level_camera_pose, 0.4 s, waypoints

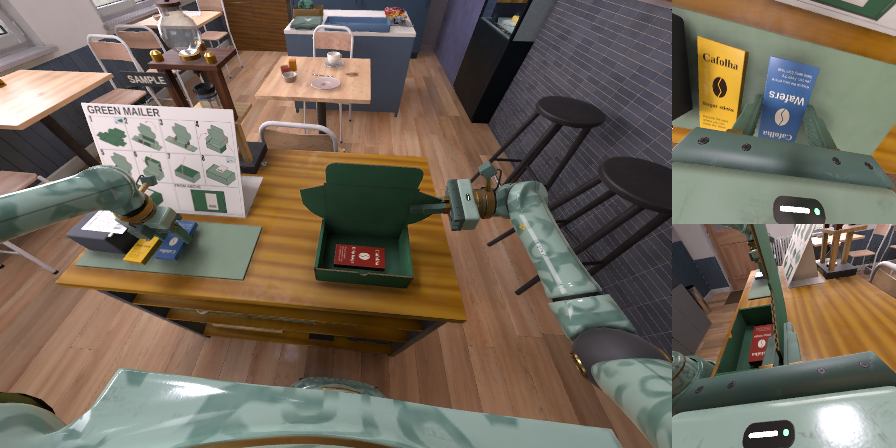R 187 395 352, -96 24 14, 12 -10 99, 2. L -431 501 336, 0 99 12, 99 1 -10, 55. Base. Head 6 53. Camera 1347, 0 80 61, 100 0 0
R547599338404524514512490599002 L392625334500599512599501490055 B500500500 E500500

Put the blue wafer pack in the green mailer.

R547599338404525514512491599000 L427611330505599509585500448054
